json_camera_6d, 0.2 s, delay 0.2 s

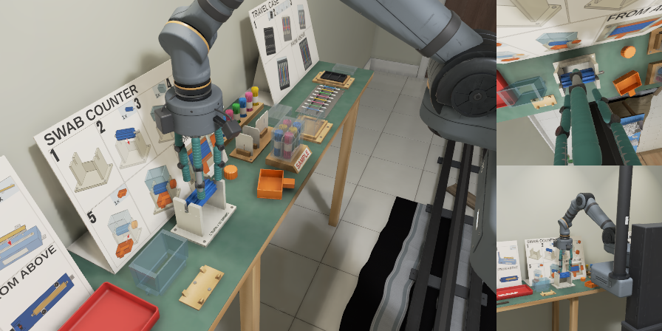R -95 30 819, 0 79 61, -5 -61 79, 59. Camera 636, -1 -80 -61
{"arm": {"position": [-0.095, 0.030, 0.819], "rotation": [-0.999, 0.034, -0.040, -0.052, -0.611, 0.790], "gripper": 0.059}}

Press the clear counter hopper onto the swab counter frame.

{"arm": {"position": [-0.118, 0.078, 0.773], "rotation": [-0.999, 0.032, -0.039, -0.051, -0.609, 0.792], "gripper": 0.104}}
